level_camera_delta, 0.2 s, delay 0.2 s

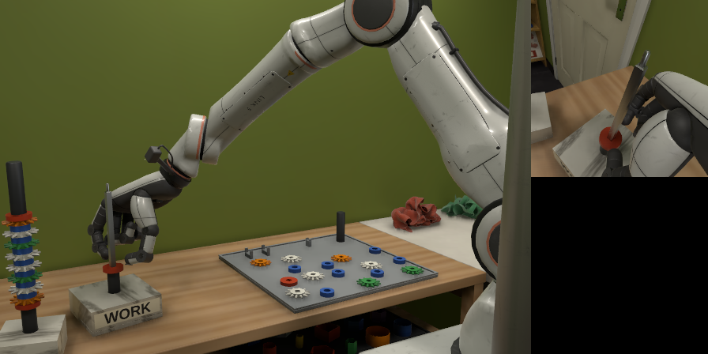R -287 347 963, -18 94 -28, -86 -1 51, 26, tips 24 33 155, 24 99 157, 9 62 97, -14 58 86, -31 58 78. Base. Camera 448, 0 19 98, 100 1 0

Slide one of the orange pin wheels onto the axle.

R551495551500504500505t499496502i499503503m500500508r500499507l500500503 B500500500
